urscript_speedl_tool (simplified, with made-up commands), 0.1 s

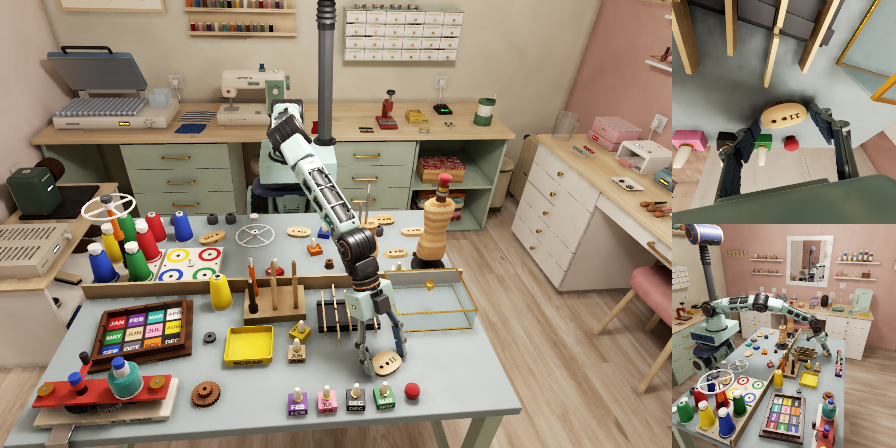R 138 798 612, 28 88 -38, 81 0 58, 86. Base. Camera 1683, 2 57 82, 100 -3 0

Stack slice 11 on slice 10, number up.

speedl(in_tool([0.000, 0.000, 0.000, 0.00, 0.00, 0.00]), a=5)
rq_move(97)
set_base([0.000, 0.000, 0.00])
